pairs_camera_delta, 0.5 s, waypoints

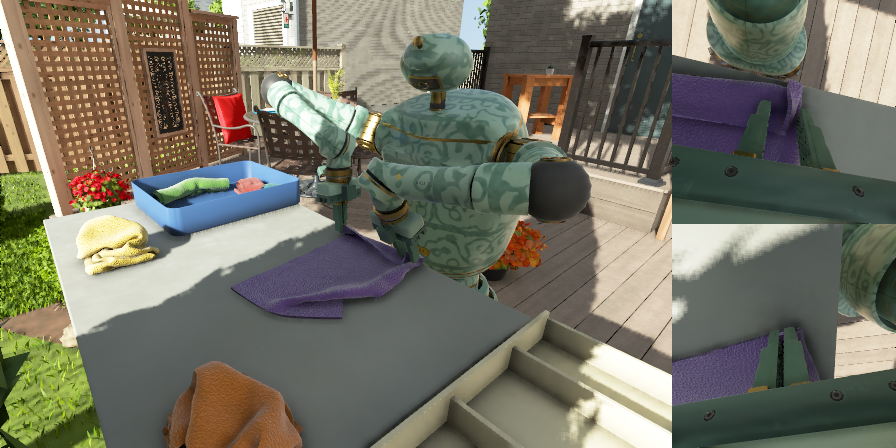R 13 6 1007, 4 95 31, 72 -25 64, 3. L 160 66 862, 35 71 61, 63 30 -71, 28. Base. Camera 1232, 1 -92 -39

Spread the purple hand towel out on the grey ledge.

R: position x=+0 y=+0 z=+0 rotation rx=+0.0 ry=+0.0 rz=+0.0 grip=-1 | L: position x=+0 y=+2 z=+1 rotation rx=+0.1 ry=+0.0 rz=+0.1 grip=-16 | base forward=+0 left=+0 turn_left=+0.0
